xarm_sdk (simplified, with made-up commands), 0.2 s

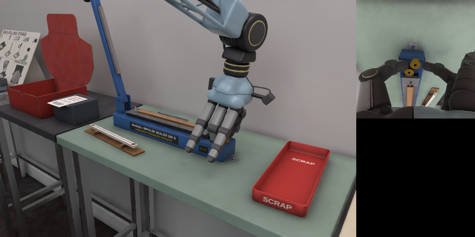R 530 -652 59, 2 11 -99, -98 18 0, 33, tips 0 -29 158, 30 121 160, 0 27 160, -30 121 160. Base. Camera -168 -847 382, 85 40 -35, 43 -90 0
arm.set_servo_cartesian([530.4, -652.1, 59.1, 179.9, 6.2, -100.5])
arm.set_gripper_position(185)
arm.move_thumb(0.0, -29.5, 157.6)
arm.move_index(30.3, 121.1, 160.2)
arm.move_middle(0.0, 27.0, 160.3)
arm.move_ring(-30.3, 121.4, 160.0)
base.move(0.0, 0.0, 0.0)

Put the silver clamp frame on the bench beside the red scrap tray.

arm.set_servo_cartesian([529.9, -651.9, 81.3, 179.8, 6.2, -100.5])
arm.set_gripper_position(183)
arm.move_thumb(0.0, -29.5, 157.7)
arm.move_index(30.3, 124.8, 156.4)
arm.move_middle(0.0, 26.8, 160.4)
arm.move_ring(-30.3, 125.3, 156.1)
